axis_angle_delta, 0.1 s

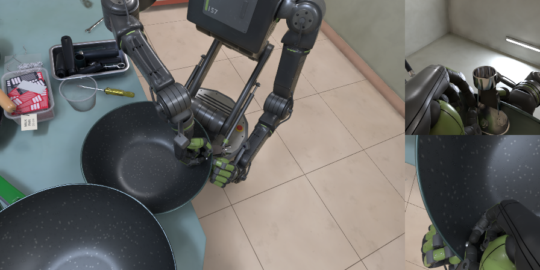R 483 175 81, -39 74 -55, 47 -36 -81, 0, tips 18 35 106, 19 55 108, 7 44 67, -10 42 59, -22 40 54. L 489 177 84, 37 -80 48, -45 -60 -66, 0, tips 16 -36 105, 21 -56 108, 6 -44 75, -10 -40 68, -21 -39 60. Camera 849 244 750, -53 -15 -83, -48 86 16

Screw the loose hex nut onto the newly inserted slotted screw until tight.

right position: 0.0 0.0 -0.1; thumb: 0.0 0.4 -0.2; index: 0.0 -0.3 -0.1; middle: 0.0 0.0 0.0; ring: 0.0 0.0 0.0; little: 0.0 0.0 0.0
left position: 0.0 0.0 0.0; thumb: -0.2 -0.5 -0.1; index: 0.2 0.5 -0.2; middle: 0.0 0.0 0.0; ring: 0.0 0.0 0.0; little: 0.0 0.0 -0.1
